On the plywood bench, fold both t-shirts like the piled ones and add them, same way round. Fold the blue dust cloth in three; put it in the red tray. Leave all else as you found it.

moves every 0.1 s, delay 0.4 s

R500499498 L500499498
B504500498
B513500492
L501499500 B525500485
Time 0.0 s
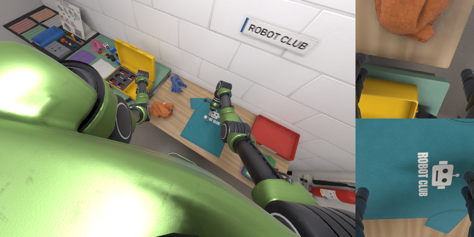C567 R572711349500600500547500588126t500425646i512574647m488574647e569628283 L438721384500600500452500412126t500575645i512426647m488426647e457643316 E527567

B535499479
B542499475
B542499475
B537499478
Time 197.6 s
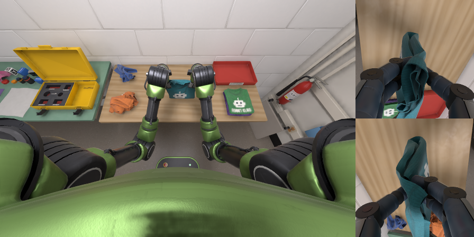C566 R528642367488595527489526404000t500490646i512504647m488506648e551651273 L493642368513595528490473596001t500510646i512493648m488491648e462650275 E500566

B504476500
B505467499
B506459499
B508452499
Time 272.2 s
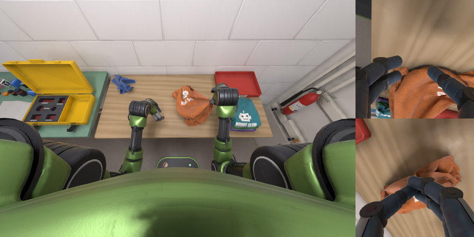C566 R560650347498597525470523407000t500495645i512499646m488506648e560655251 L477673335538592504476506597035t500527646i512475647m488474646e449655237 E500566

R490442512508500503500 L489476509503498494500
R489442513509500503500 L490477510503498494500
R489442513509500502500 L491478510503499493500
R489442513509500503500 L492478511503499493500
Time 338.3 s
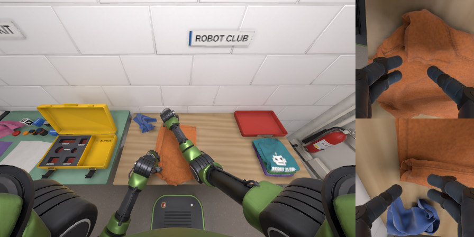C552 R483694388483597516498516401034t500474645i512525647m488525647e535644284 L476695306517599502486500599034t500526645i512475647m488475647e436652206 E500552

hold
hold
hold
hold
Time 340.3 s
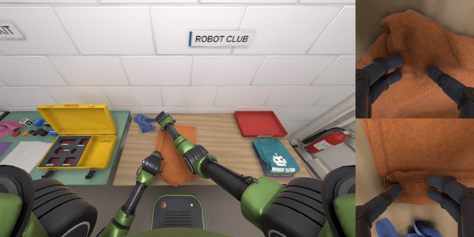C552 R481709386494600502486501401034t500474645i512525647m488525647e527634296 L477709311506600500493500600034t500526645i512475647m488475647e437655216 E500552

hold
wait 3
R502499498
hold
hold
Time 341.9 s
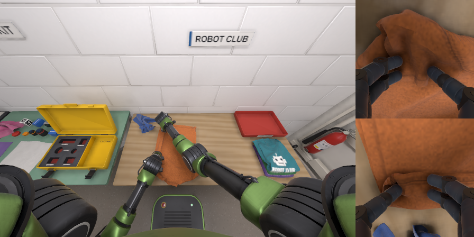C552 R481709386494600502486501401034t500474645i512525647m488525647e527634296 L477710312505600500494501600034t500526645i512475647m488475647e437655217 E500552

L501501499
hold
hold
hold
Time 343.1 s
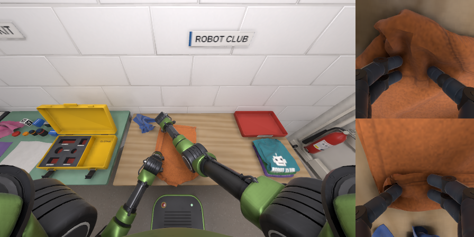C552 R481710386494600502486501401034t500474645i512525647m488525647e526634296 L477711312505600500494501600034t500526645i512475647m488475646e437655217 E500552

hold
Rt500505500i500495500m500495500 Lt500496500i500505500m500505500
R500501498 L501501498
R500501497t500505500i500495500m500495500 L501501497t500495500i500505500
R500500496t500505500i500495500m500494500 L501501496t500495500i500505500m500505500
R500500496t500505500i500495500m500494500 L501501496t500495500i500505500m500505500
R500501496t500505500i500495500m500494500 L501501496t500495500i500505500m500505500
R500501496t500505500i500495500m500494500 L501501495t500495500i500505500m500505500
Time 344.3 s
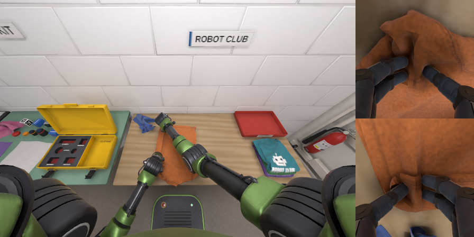C552 R481711385495600502486501401017t500483646i512517647m488516647e526635296 L477711311505600500494500600018t500519646i512483646m488483647e436655216 E500552

Rt500506499m500493499 Lt500498499i500505500m500505500
Rt500502499i500493499m500493499 L500502498i500505500m500506500
Ri500493499m500495499 Li500505500m500506499
R501501500t500505498i500496498m500495498 Li500505500m500506500
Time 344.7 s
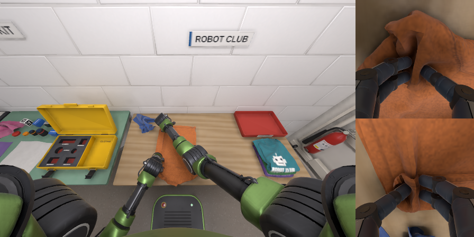C552 R481710384494600502486501401008t500487646i512513647m488512647e527636295 L477710310505600500493500600010t500516646i512488647m488488647e436655216 E500552

R501501500t500512495i500492496m500490495 L500501499i500506500m500506500
Rt500518492i500487494m500486493 Li500506500m500506500
Rt500519491i500486494m500484493 Li500504499m500503499
Lt500491497i500506497m500507497
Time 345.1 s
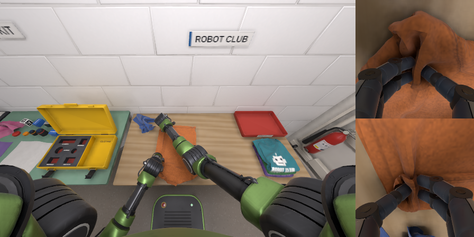C552 R481710384494600502486501401006t500487646i512510648m488510648e527636295 L477710310505600500494500600007t500516646i512492647m488493647e435655216 E500552

Lt500484494i500510495m500511494
Lt500480491i500513493m500514492
hold
hold
Lm500513494
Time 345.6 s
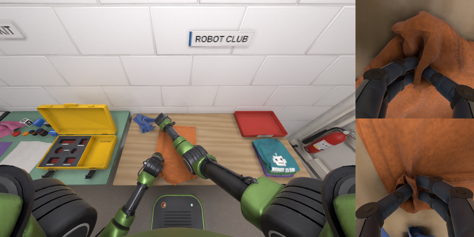C552 R481710384494600502486501401001t500491645i512510647m488509647e527636295 L477710310505600500494500600001t500516646i512497646m488497647e436655216 E500552

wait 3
R502498499 L502498498
R502494499 L503494499500500499500
R503489499501500500500 L505488499
R504485500 L506483499500500498500
R505482500502500501500 L507480499500500498500
R505482500 L507480500500500498500
R504485499m500485493 L506482500
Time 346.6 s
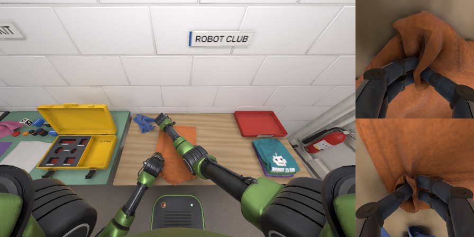C552 R481709384495600502486501401001t500491645i512510647m488509647e527637294 L478709310506600500494500600000t500514645i512498646m488498646e435655215 E500552

R503488500 L505486500500500499500
R502492500
hold
hold
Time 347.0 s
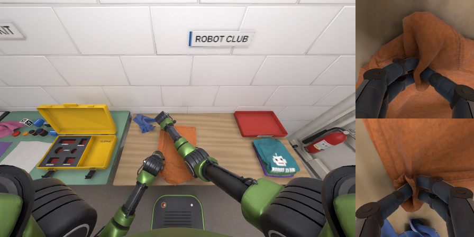C552 R482704384494600503486502401001t500491645i512510647m488509647e529639292 L480703310508600500494500600000t500514645i512498646m488498646e435655216 E500552

hold
R496506502500501501500i500487494
R493511505t500509495i500493497m500492496
R493511506t500495499i500505499m500505498
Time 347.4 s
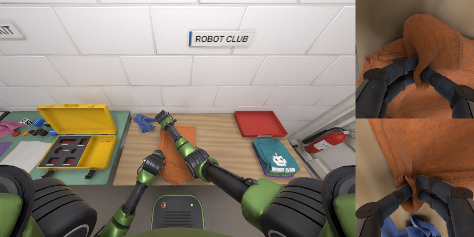C552 R483702384494600503486502401001t500491645i512510647m488509647e529639291 L481701310509600500494501600000t500514645i512498646m488498646e436655217 E500552

R496506503t500485500i500513500m500513499
R499501501501500501500t500483501i500514500m500514500
Rt500488501
R501500498i500505500m500505500
Rt500499500
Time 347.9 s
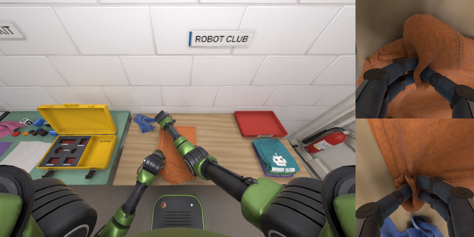C552 R481705385493600503485502401004t500490645i512511646m488511647e528637294 L480701310509600500494500600000t500514645i512498646m488498646e436655217 E500552

hold
hold
hold
hold
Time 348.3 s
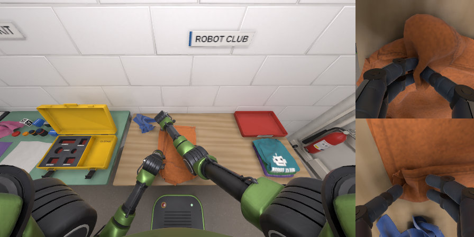C552 R481705386492600504485503401032t500475645i512524646m488524647e528637294 L480701310509600500494501600000t500514645i512498646m488498646e436655217 E500552

R504505498499499498500
R506511497498499497500
R506511498
hold
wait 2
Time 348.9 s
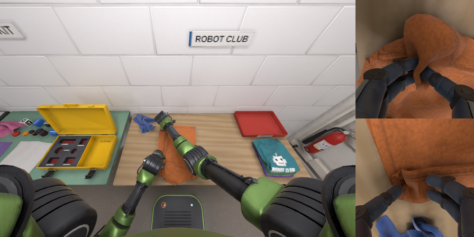C552 R481707386494600503486502401033t500475645i512524646m488524646e527636294 L480701310509600500494501600000t500514645i512498646m488498646e436655217 E500552

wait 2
Rt500505500i500495500m500496500
hold
Rt500505500m500496500
Rt500505500i500495500m500495500
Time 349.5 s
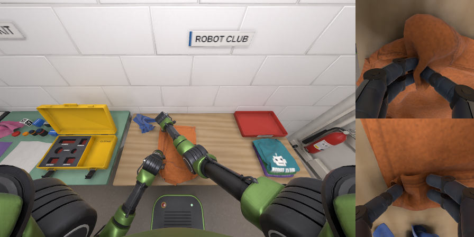C552 R482709385495600502486501401033t500475645i512524646m488524646e527636295 L480701310509600500494501600000t500514645i512498646m488498646e436655217 E500552

Rt500505500
Rt500505500i500495500m500495500
Rt500505500i500495500m500495500
Rt500505500i500495500m500495500
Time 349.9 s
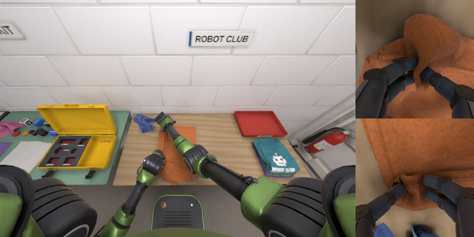C552 R482709385495600502486501401023t500480645i512520646m488520646e527636295 L480701310509600500494501600000t500514645i512498646m488498646e436655217 E500552

Rt500505500i500495500m500495500
Rt500505500i500495500m500495500
Rt500505500i500495500m500495500
Rt500506500i500494500m500495500
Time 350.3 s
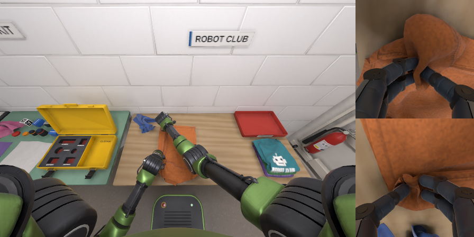C552 R482709385495600502486501401012t500486645i512514647m488515647e527636295 L480701310509600500494501600000t500514645i512498646m488498646e436655217 E500552

Rt500506500i500494500m500495500
Rt500506500i500494500m500494500
Rt500506499i500493499m500494499
Ri500492498m500493499
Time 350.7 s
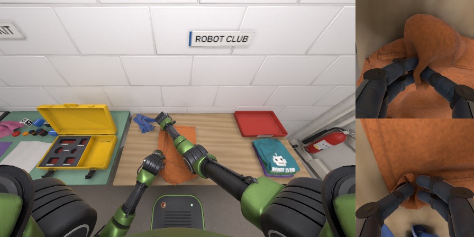C552 R482709385495600502486501401001t500491646i512510647m488510647e527636295 L480701310509600500494501600000t500514645i512498646m488498646e436655217 E500552

Rt500507497i500493497m500495498
Rt500514493i500488494m500490495
Rt500520489i500483492m500486493
Rt500521488i500482491m500485492
Rm500486493
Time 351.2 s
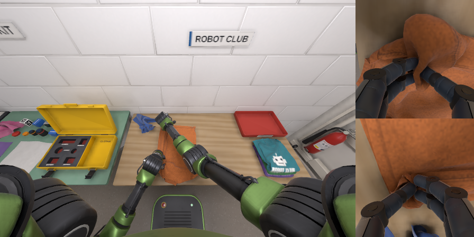C552 R482709385495600502486501401000t500493647i512507649m488506648e527636295 L480701310509600500494501600000t500514645i512498646m488498646e436655217 E500552

R501499498
hold
R500500497t500520489
hold
R500500497
hold
R501499498
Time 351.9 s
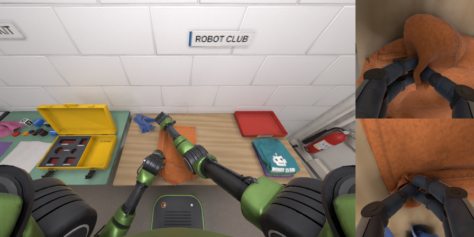C552 R482709385495600502486501401000t500495646i512506648m488503646e527636295 L480701310509600500494501600000t500514645i512498646m488498646e436655217 E500552

hold
hold
hold
hold
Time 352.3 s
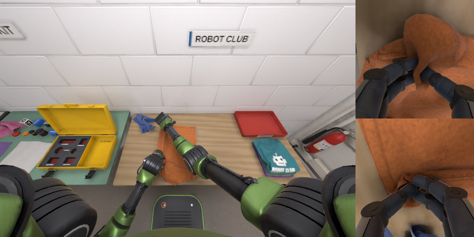C552 R482709385495600502486501401000t500495646i512506648m488503646e527636294 L480701310509600500494501600000t500514645i512498646m488498646e436655217 E500552

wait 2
R502496499
R504491499
R506486499501500501500
R507482499
R507483499501500502500
R506486498
hold
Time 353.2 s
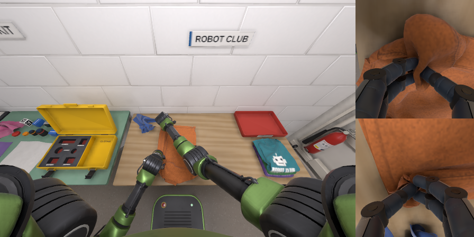C552 R483707384495600502486501401000t500495646i512506648m488503646e528637293 L481701310509600500494501600000t500514645i512498646m488498646e436655217 E500552

hold
hold
hold
hold
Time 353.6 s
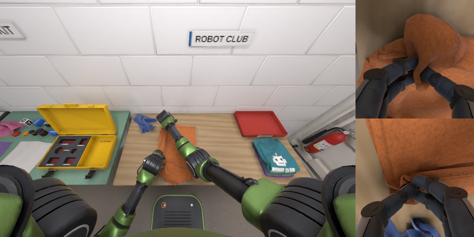C552 R484702384493600503486502401000t500495646i512506648m488503646e530640291 L480701310509600500494501600000t500514645i512498646m488498646e436655217 E500552

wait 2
R503498500501501501500 L504496499500500499500
R506498500501501502500 L508493498500500497500
R510498500501500503500 L514490498500501494500
R513498500501500504500 L518488498500501492500
R514499501500500505500 L522489498500501491500
R515499501500500505500 L524492497501501491500
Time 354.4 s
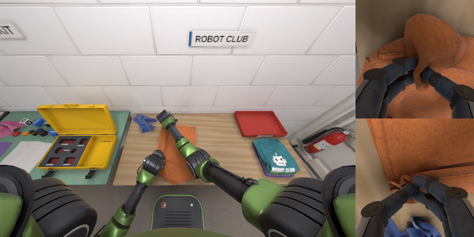C552 R485702384493600503485502401000t500495646i512506648m488503646e531640291 L481700310509600500494501600000t500514645i512498646m488498646e436655217 E500552

R514500501500500505500 L525497497501501491500
R514501501500500505500 L525501497501501491500
R513503500500500504500 L525506497500501492500
R512505500500500504500 L524509497500501493500
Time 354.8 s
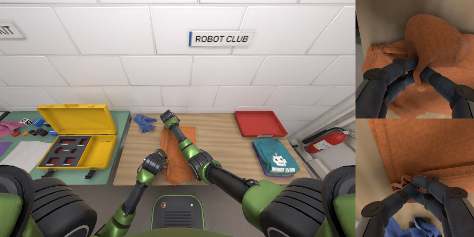C552 R489702385488599504485502401000t500495646i512506648m488501646e534642290 L487697309518598500495501600000t500514645i512498646m488498646e436655218 E500552

R511505500500500503500 L522512497500501493500
R510505500500500503500 L520513496500501494500
R508505500 L516513497500500495500
R506504500501500502500 L513510497501500497500
